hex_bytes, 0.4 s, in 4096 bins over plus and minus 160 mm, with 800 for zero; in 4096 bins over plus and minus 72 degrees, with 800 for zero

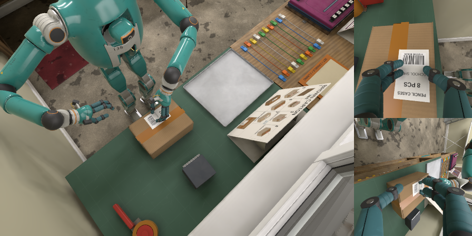R -332 875 394, 59 67 45, 52 -74 42, 40, tips 0 -29 145, 12 28 146, -12 28 147. L -125 971 412, -37 82 -44, -62 13 77, 40, tips 0 30 145, 12 -28 146, -12 -28 147. Base. Camera 1096, -2 93 38, 100 2 0

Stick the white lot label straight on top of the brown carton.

80E7FC7F68017FF804ADA80080080080080080080080080095B7E27E6800800800B0F8007E3801800800800800800800800800800
